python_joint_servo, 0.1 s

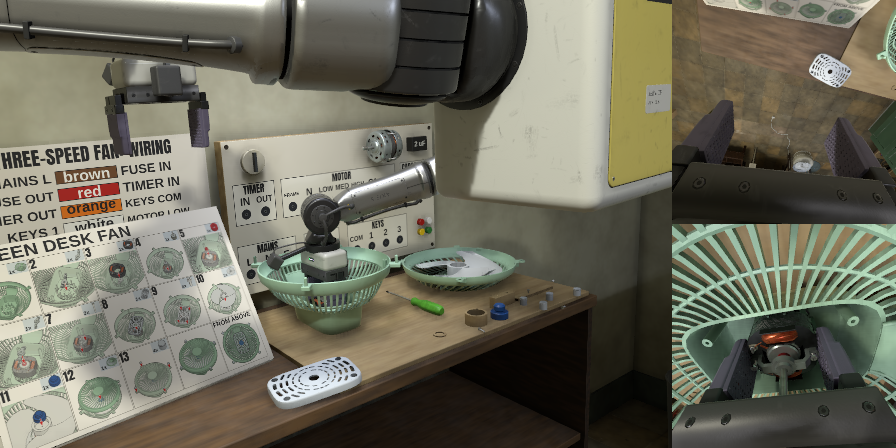R joints 63 15 -89 72 -113 77 -25, 551 -44 60, 0 0 -100, 100 -8 0, 62. L joints 103 66 -90 123 101 -97 58, 415 306 402, 0 0 -100, 0 -100 0, 94. Torso joints 430. Base. Camera -314 591 431, 77 -60 -20, -62 -78 -6
right.servo_j([1.099, 0.258, -1.553, 1.257, -1.977, 1.342, -0.444])
right.gripper.move(0.062)
left.servo_j([1.798, 1.145, -1.570, 2.143, 1.764, -1.695, 1.011])
left.gripper.move(0.094)
torso.move(0.430)
base.move(0.000, 0.000, 0.000)

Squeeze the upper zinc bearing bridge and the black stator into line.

right.servo_j([1.100, 0.255, -1.553, 1.258, -1.978, 1.343, -0.440])
right.gripper.move(0.057)
left.servo_j([1.799, 1.146, -1.570, 2.143, 1.764, -1.695, 1.010])
